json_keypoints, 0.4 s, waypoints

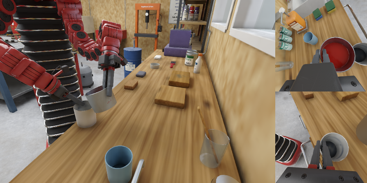R 591 113 83, -16 63 -76, 97 24 0, 6. L 749 195 188, 56 -29 -77, -76 -56 -34, 9. Camera 1225 73 442, -79 41 -45, 45 89 2
{"right": {"points": [610.0, 38.1, 174.7, 578.6, 110.0, 82.9, 603.8, 116.3, 83.0]}, "left": {"points": [681.2, 230.8, 281.0, 737.8, 187.4, 183.4, 759.7, 203.6, 193.1]}}

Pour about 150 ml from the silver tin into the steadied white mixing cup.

{"right": {"points": [609.5, 38.0, 174.3, 578.2, 110.0, 82.6, 603.3, 116.3, 82.7]}, "left": {"points": [665.8, 215.4, 288.7, 724.2, 173.8, 191.9, 740.2, 183.0, 199.7]}}
